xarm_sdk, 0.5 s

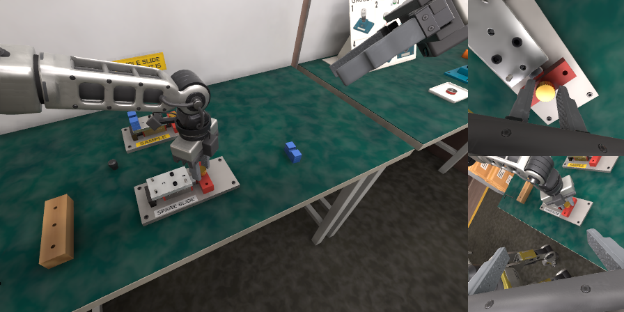R 386 -179 1152, 6 74 -67, 84 -40 -36, 110. L 470 39 873, 1 1 -100, 86 -50 0, 31. Base. Camera 119 -8 1284, 68 -7 -73, -10 -100 0
right.set_servo_cartesian([386.5, -179.0, 1151.7, -151.5, -40.3, 45.5])
right.set_gripper_position(850)
left.set_servo_cartesian([470.3, 38.5, 872.7, 179.9, -0.4, 59.9])
left.set_gripper_position(241)
base.move(0.0, 0.0, 0.0)

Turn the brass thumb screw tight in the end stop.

right.set_servo_cartesian([386.6, -178.9, 1152.1, -151.5, -40.3, 45.5])
left.set_servo_cartesian([470.4, 39.1, 872.8, 179.9, -0.3, 99.3])
left.set_gripper_position(14)
base.move(-0.2, 0.0, 0.0)
